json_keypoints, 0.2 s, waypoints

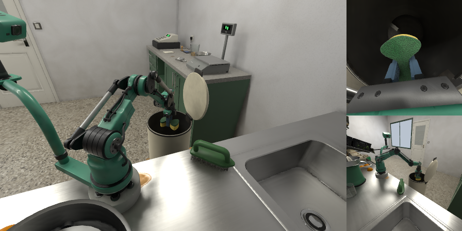R 437 32 882, 0 0 -100, 100 7 0, 19. Camera -191 -264 1375, 77 33 -54, 41 -91 3
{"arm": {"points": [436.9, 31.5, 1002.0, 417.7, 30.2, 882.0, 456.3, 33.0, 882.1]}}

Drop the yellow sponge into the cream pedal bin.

{"arm": {"points": [437.8, 31.8, 997.0, 398.7, 29.1, 877.0, 477.2, 34.8, 877.1]}}
